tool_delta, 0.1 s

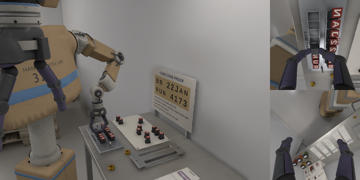R -165 150 303, 0 100 0, 28 0 96, 126, tips 0 -74 146, 0 74 147. L -203 574 1034, 0 100 0, 89 0 45, 17, tips 0 17 145, 0 -17 146. Base. Camera 630, 0 30 95, 100 0 0

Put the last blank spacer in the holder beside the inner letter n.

R500500500500500500500i500500500 L500500500500500500485t500489496i500517494 B500500500
